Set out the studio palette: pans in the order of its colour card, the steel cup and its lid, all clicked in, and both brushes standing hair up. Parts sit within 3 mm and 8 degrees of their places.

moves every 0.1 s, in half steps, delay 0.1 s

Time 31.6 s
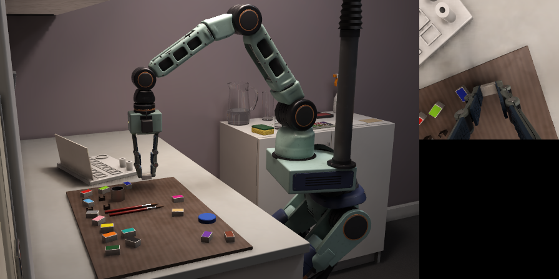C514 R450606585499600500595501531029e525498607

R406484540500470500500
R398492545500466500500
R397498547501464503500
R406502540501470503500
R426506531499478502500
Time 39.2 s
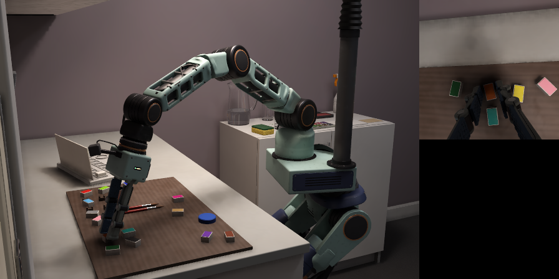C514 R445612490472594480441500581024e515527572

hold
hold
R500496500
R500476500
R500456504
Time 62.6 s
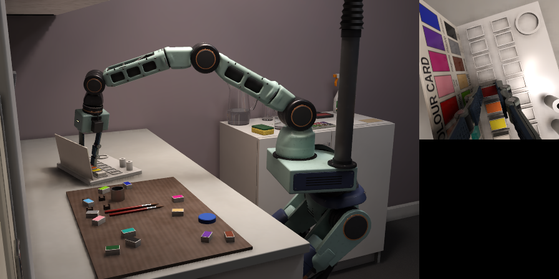C514 R399610617481597517576504564029e496526614

R500496500
hold
hold
R500496500499500502510
R500496500499500502508
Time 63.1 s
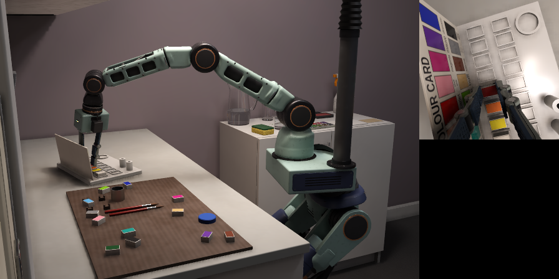C514 R398610617481597517576503564029e497524614

hold
hold
R501490498
R504468495
R517460486500498500500
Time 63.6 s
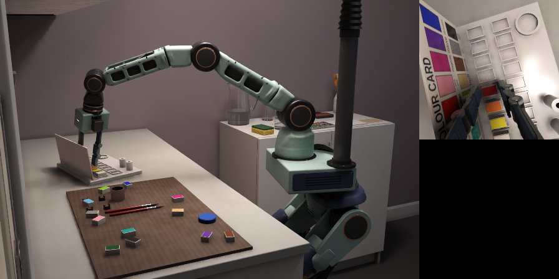C514 R399609617481597517576504564037e497524614

R536466468502496501500
R557478449504494502500
R575488432504492502500
R579498423503490503500
R573502416503488503500
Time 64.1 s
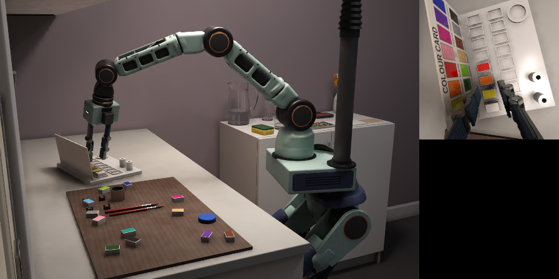C514 R413601605478596518573504569037e512508608

R564502408504488502500
R549502401504488502500
R537502394504486502500
R528502386504484502500
R517502381505484504500e502518455
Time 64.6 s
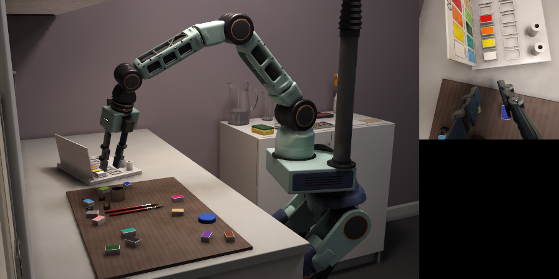C514 R426602581473595518565504576037e521503599

R512504372505484504500
R511504370505486504500
R512502368505486504500
R510502371505486504500
R508504371505486504500
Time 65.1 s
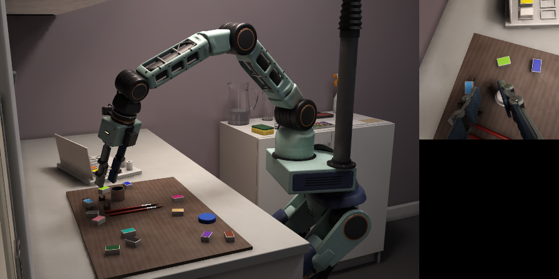C514 R430602547467593518553502585037e521511584

R508508377505486504500
R508510392503490503500
R505512417501494503500
R502518444501496503500
R500516470
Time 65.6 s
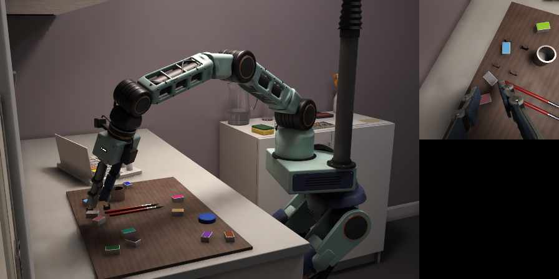C514 R433605515462591519544500590037e519532565

hold
R498500499
hold
hold
R500514500500500500506
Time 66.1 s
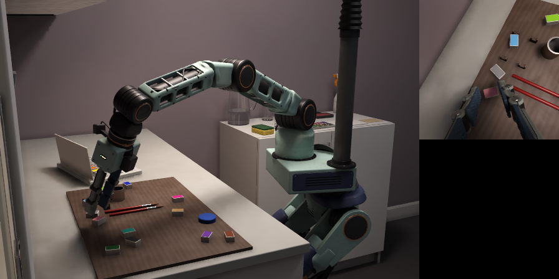C514 R433606513462590519544500590037e519534564

R500526500
R501528498500498500500
R501522498
hold
R500504500
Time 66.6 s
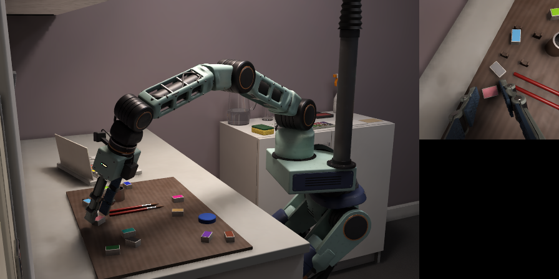C514 R433611512461590518543500590043e518535564

hold
hold
R500500500500500500476
hold
hold
hold
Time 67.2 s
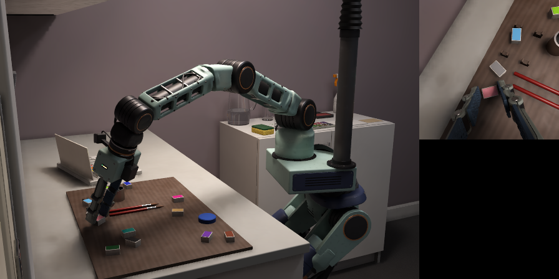C514 R433612512461590518543500590030e518535564

hold
hold
R500496500
R499476502
R499456506
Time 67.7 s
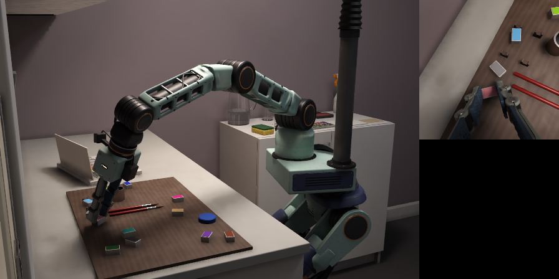C514 R433611513461590518543500590029e518535564

R499448523500502500500
R497456547500506500500
R495468576500508500500
R494478600501508498500
R491488616499510497500
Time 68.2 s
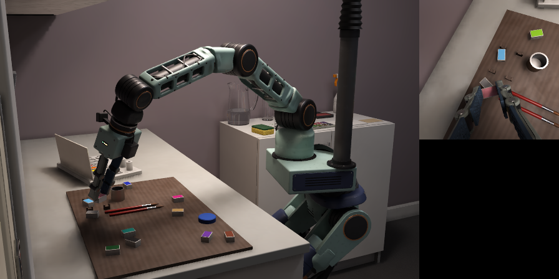C514 R432600528462590520547500588029e521520573

R492494625498514499500
R491496631500514500500
R492498629500514500500e506454561
R490498629500516500500
R488498628500516500500
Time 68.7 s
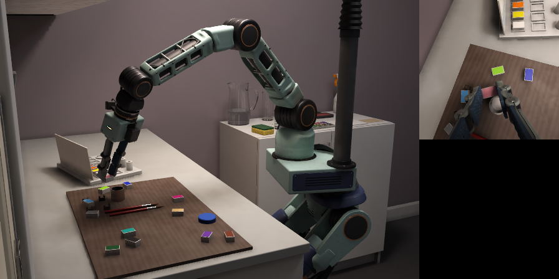C514 R429599563465591523558502581029e524505590

R485498620500514500500
R477498619500514500500
R467498612500514500500
R456498605502512501500
R443498595502512501500
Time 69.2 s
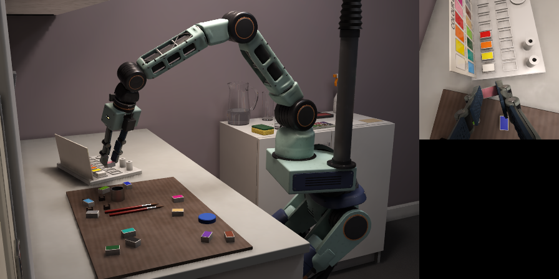C514 R423598592468591527567502574029e523502599

R434498587500512500500
R423502587500512500500
R414506587501510503500
R424514576501508503500
R440522559501506503500
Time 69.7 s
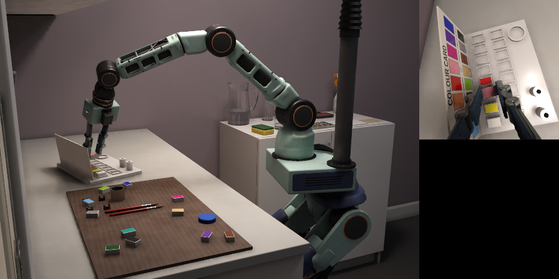C514 R401600617471591530575502566029e505515608

R456528540501504503500
R472530525501502503500
R487518510
R498506504
hold
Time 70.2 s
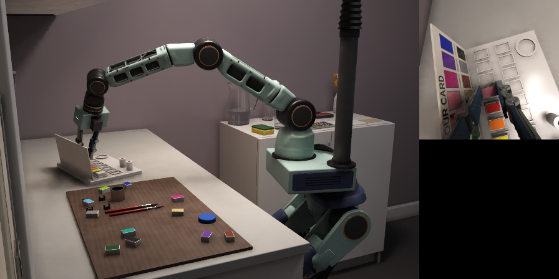C514 R394605624471590531577502564029e500522610

R500500500
hold
R496510498
R495518496
R497522497
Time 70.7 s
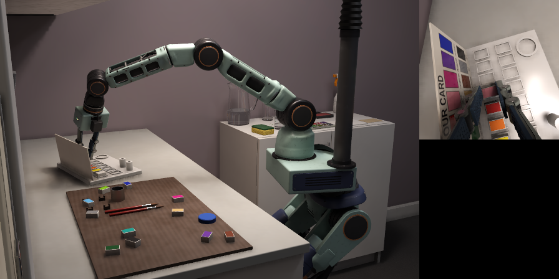C514 R394607623471590531576502564029e499522610

R498516499
R500514500
R500516500498502499500
R502520501
R500530500498500499500
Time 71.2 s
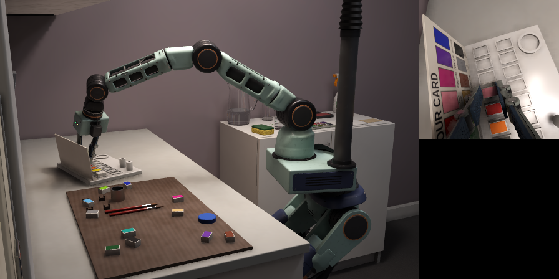C514 R394610623471590531577503564029e498524609

R500538500
R500544500
R500544500
R500542500498500495500
hold
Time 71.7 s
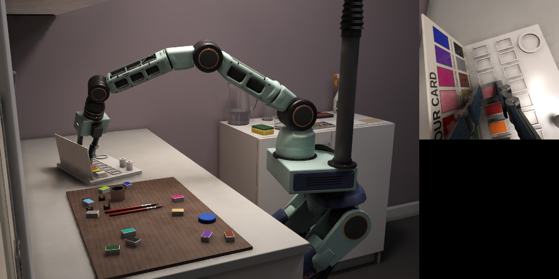C514 R394610623470590531577504564029e498524609

hold
R500520500499500497500
R500500500500500500500
R500496500
hold
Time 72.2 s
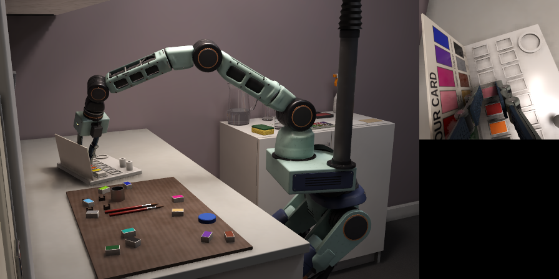C514 R394610623470590531577503564029e499523609

hold
R500496500500500500510
R500496500500500500508
hold
hold
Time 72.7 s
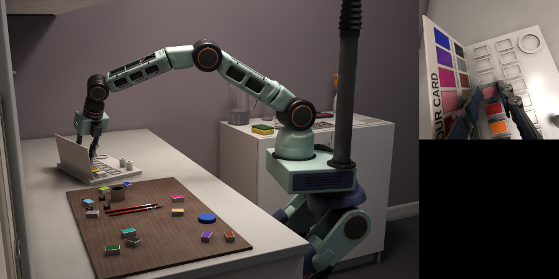C514 R394609623470590531577504564037e499523609

R501492498
R503472497
R515462487
R532466470500502500500
R554478451500504500500
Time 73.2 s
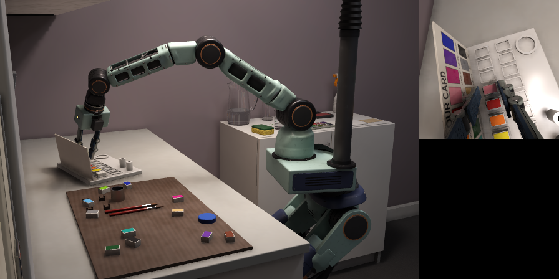C514 R396604621470590531577504564037e501520609

R573488438501506498500
R584494427501508498500e553454468
R591498420499510497500
R591502420499512497500
R591504420501512498500
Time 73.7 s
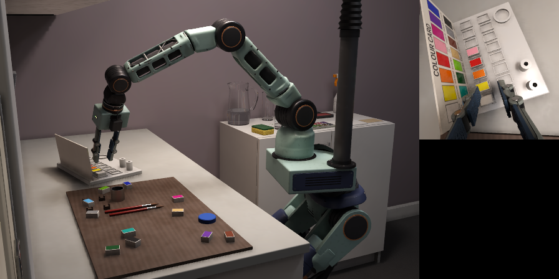C514 R417601603472590532581504559037e515508601

R592504418502512496500
R594502419500512496500
R594502419500512496500
R592502418499512497500
R592504418501510498500
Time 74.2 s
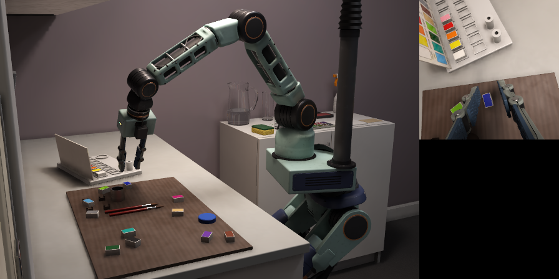C514 R445602578478591536587503549037e531501590

R591502422502510496500
R592504418502510496500
R589504421501510498500
R586506426499508497500
R575508437499508497500
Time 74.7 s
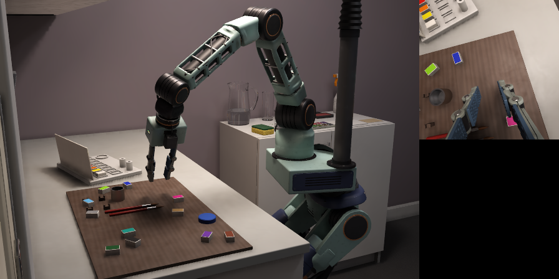C514 R468603559481590538591501542037e539500584

R556514452
R537520466
R521518483
R508508492
hold
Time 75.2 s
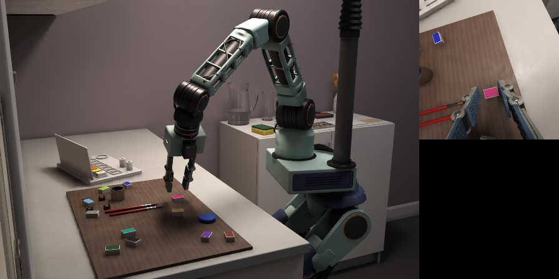C514 R479607550483591539592501539037e543501579

hold
hold
R500514500500500500506
R500526500
R500528500
R499522502
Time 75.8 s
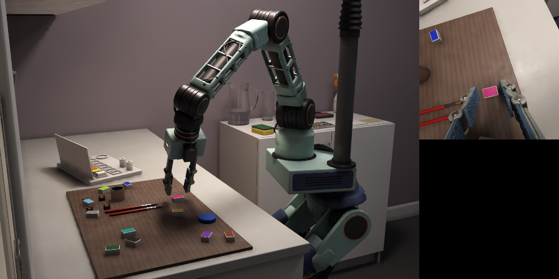C514 R479610549483591539592500539043e542502577

R500512500
R500504500
hold
hold
R500500500500500500476
hold
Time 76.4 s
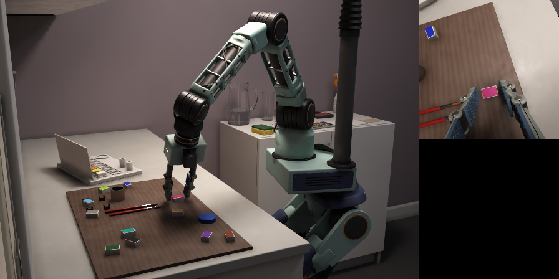C514 R479612549483591539592501539043e542503577

hold
hold
hold
hold
hold
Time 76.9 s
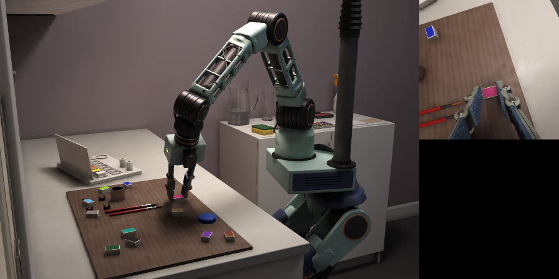C514 R479612549483591539592500539029e542503577

hold
R499488502
R497470503
R483460514
R463466534500498500500
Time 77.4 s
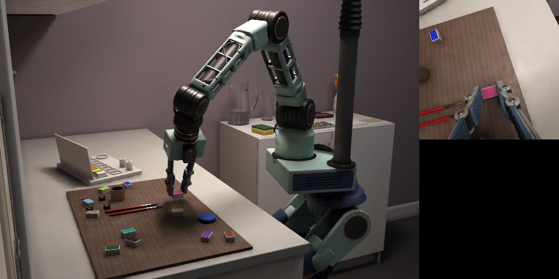C514 R478607551483591539592501539029e542501579

R442476553500496500500
R421484571500494500500
R408492582500492500500
R404496585499490502500
R405498588499490502500
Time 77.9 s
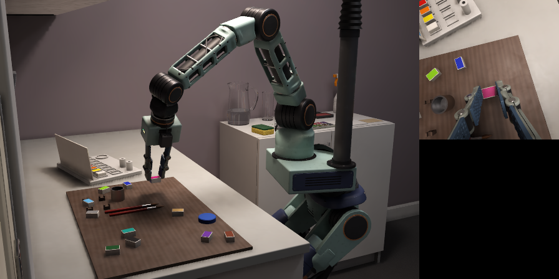C514 R459603567482591537590500544029e537500585

R405498588499490502500
R404498585499490502500
R404498585500488504500
R406498586500488504500
R403496587501490503500
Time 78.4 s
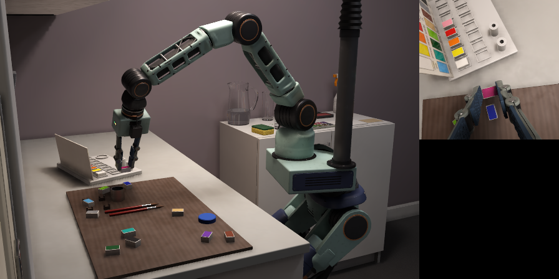C514 R433603591477591535585501553029e525503593

R404498585499490502500
R406498586499490502500
R405498588500490504500
R403500587501490503500
R409502578501490503500
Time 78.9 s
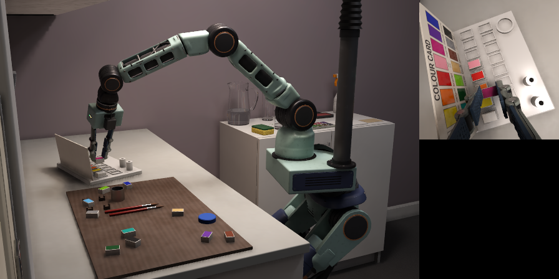C514 R407602614473591532580502560029e510511603

R421504571
R439510554500496504500
R458518536499496502500
R477516518
hold
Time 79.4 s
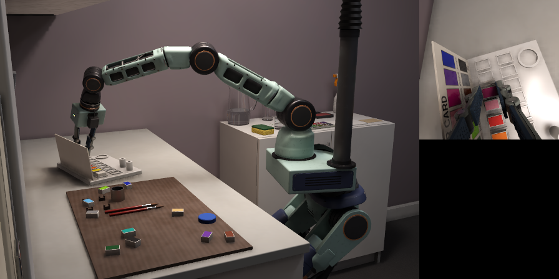C514 R390605630472591531577502564029e496527613

hold
hold
hold
R499512497
R495522496
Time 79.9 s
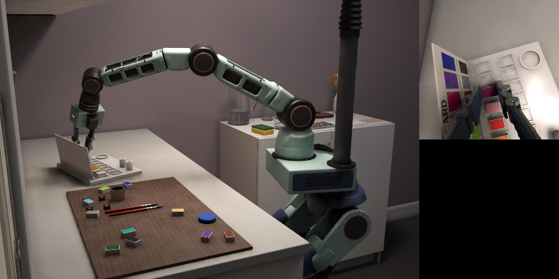C514 R389605630471591531577503564029e496527613

R495522496
R498518499
R500514500
R500516500
R500522500
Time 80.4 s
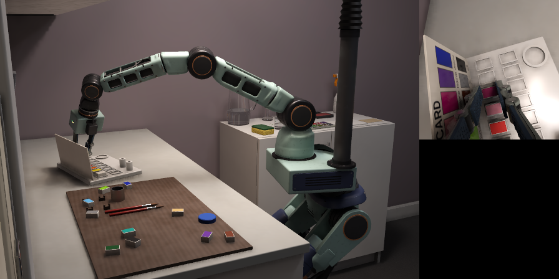C514 R389610629471590531577503564029e495529612

R500530500
R500538500497500497500
R500544500
R502544501
hold
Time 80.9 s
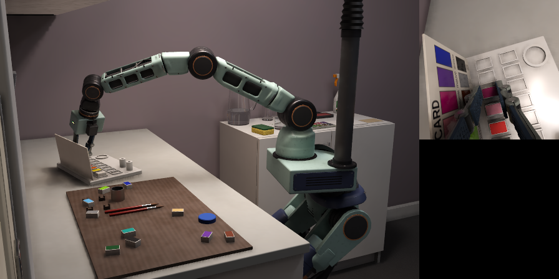C514 R389610629470590531577504564029e494529612

hold
R500520500499500497500e499500508
R500502500500500500500
R500496500
hold
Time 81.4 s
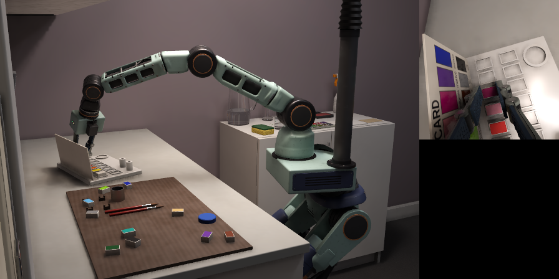C514 R389610629470590531577503564029e495528613

hold
R500496500500500500510
R500496500500500500508
hold
hold
R501490498
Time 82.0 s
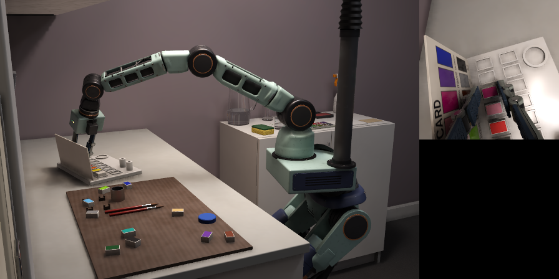C514 R389610629470590531577503564037e495528613

R503472497
R515462487
R531468470500498496500
R550478450498496490500
R566486433497494488500
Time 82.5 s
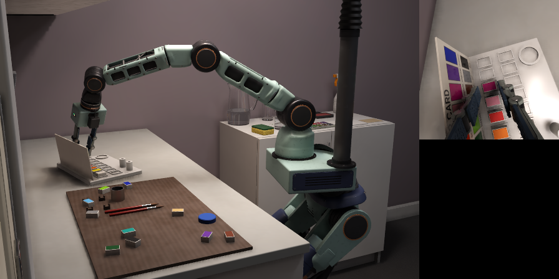C514 R394602624471591530576502565037e500521611

R579492423496492485500
R587496416495492482500
R586500413494492480500
R581502413492492479500
R580502411492490479500
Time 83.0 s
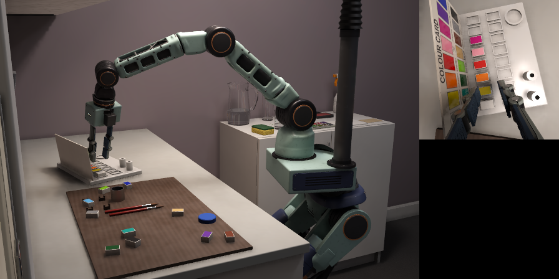C514 R413601605482595525571495570037e509512606

R578502410492490479500
R575502408490490478500
R571502407490488478500
R571500402490488478500
R570502399488488477500
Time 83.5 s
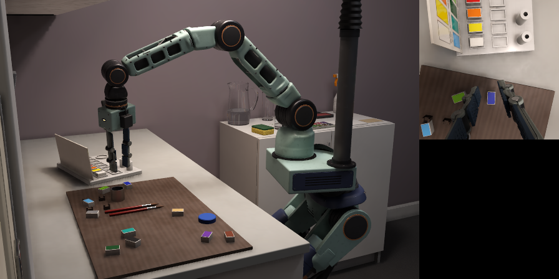C514 R434601580498599516562489578037e514508601

R569502401487488479500
R568502403487488479500
R569502401487488479500
R567504401487488479500
R566502402485490480500
